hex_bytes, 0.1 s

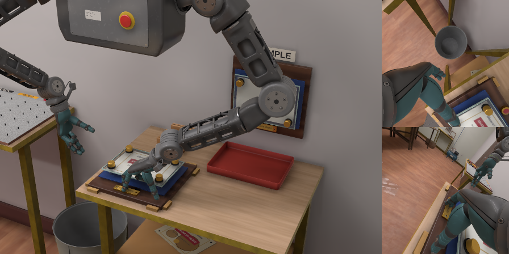R -149 986 1389, 0 100 0, -90 0 43, 96, tips 15 -12 123, 24 105 125, 6 106 125, -10 40 66. L -361 931 1619, 78 50 -37, 45 -87 -21, 96, tips 15 12 123, 24 -106 124, 6 -106 125, -10 -41 66. Base. Camera 1025, 1 47 88, 100 -1 0

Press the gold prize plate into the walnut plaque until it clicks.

8047FD823800800800004800800800800800800800800800800800800800800800800800800000800800800800800800800800800800800800800800800
